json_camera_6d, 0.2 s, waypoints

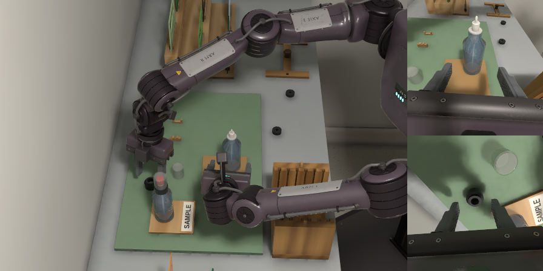R -138 101 1621, -5 78 62, 89 32 -33, 54. L 66 78 1570, 14 -36 92, 99 9 -12, 78. Base. Camera 1300, -3 -69 -73
{"right": {"position": [-0.138, 0.101, 1.621], "rotation": [0.459, -0.536, 0.708, 0.887, 0.323, -0.330], "gripper": 0.054}, "left": {"position": [0.066, 0.078, 1.570], "rotation": [0.036, -0.927, -0.372, 0.989, 0.086, -0.119], "gripper": 0.078}, "base": [0.000, 0.000, 0.000]}

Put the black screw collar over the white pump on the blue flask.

{"right": {"position": [-0.139, 0.117, 1.638], "rotation": [0.451, -0.539, 0.711, 0.891, 0.317, -0.325], "gripper": 0.054}, "left": {"position": [0.066, 0.078, 1.570], "rotation": [0.036, -0.927, -0.372, 0.989, 0.086, -0.119], "gripper": 0.078}, "base": [0.000, 0.000, 0.000]}
